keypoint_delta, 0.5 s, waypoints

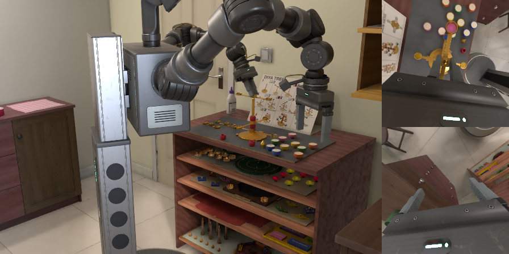R 328 348 1092, 0 100 0, -30 0 95, 110. L 278 404 1849, 35 87 -35, -71 0 -71, 21. Base. Camera 619, 0 29 96, 100 2 0

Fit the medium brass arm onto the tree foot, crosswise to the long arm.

R500500500 L500567500505500506496500498 B500500500
